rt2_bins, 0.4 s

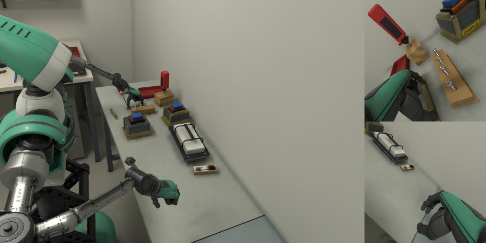R 410 -317 191, 0 0 -100, 95 30 0, 30, tips 15 25 124, 24 69 126, 6 70 125, -10 40 66, -22 39 59. L 427 573 18, 0 0 -100, -96 -27 0, 50, tips 15 -2 124, 15 -91 126, 6 -44 74, -10 -40 66, -22 -39 59. Base. Camera 244 -912 1005, 26 76 -59, 96 -26 8

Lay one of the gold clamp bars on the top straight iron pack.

0 128 128 128 128 128 128 176 128 128 128 128 128 128 128 128 128 128 128 128 128 128 128 128 128 128 128 128 128 181 128 123 128 128 133 128 128 128 128 128 128 128 128 128 128 128 128 128
